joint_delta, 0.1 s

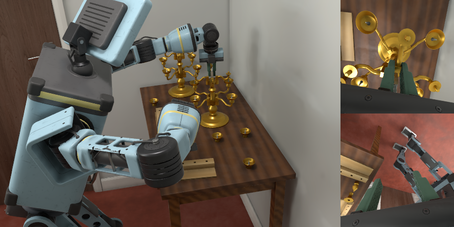R joints 132 48 -106 128 -64 73 -60, 333 -147 253, -25 20 -95, -72 -70 4, 60. L joints 109 42 -71 47 71 -98 82, 635 484 249, 3 10 -99, 98 -18 1, 11. Torso joints 432. Base. Camera 249 -1234 1055, 9 86 -50, 99 -14 -8

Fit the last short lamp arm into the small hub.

L493501501502499506501489 B500500500
